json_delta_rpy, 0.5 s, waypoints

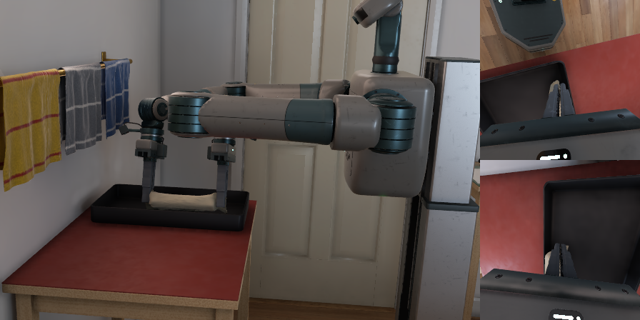R 686 -49 66, 0 27 -96, -8 -96 -27, 4. L 468 -34 72, -1 27 -96, 7 96 26, 4. Base. Camera 275 1408 539, 10 -97 -23, -99 -11 3

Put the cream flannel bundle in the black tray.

{"right": {"position": {"x": 0.4, "y": 1.4, "z": -7.5}, "rotation": {"roll": 14.4, "pitch": 0.4, "yaw": 0.0}, "grip": 0.00}, "left": {"position": {"x": 0.0, "y": -0.4, "z": -2.8}, "rotation": {"roll": 14.3, "pitch": 0.1, "yaw": 0.4}, "grip": 0.00}, "base": {"forward": 0.0, "left": -0.1, "turn_left": 0.0}}
